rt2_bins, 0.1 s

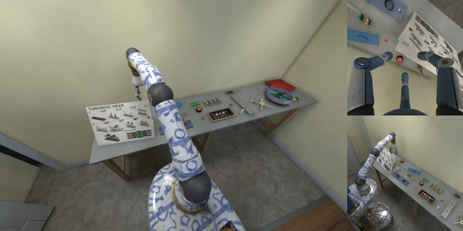R 666 -6 319, 0 1 -100, 23 97 1, 62, tips 0 -39 146, 34 20 146, -34 19 146. Base. Camera 9 113 803, 59 -32 -74, -48 -88 0

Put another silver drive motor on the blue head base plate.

0 128 128 128 128 128 128 144 128 128 128 128 128 128 128 128 128 140 151 125
